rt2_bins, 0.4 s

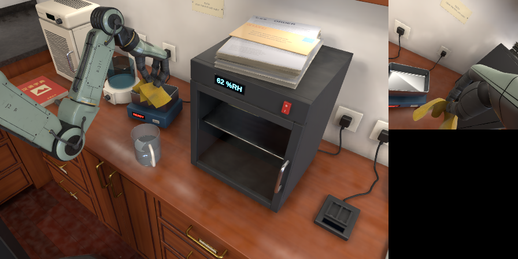R 435 406 272, 0 -1 -100, 90 44 0, 0, tips 19 45 149, 28 61 150, 5 59 150, -16 58 146. Camera 468 -492 805, 9 76 -65, 99 -12 0

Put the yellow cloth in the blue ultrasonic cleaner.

0 126 199 117 128 128 174 255 128 128 128 128 128 128 128 128 128 128 128 128
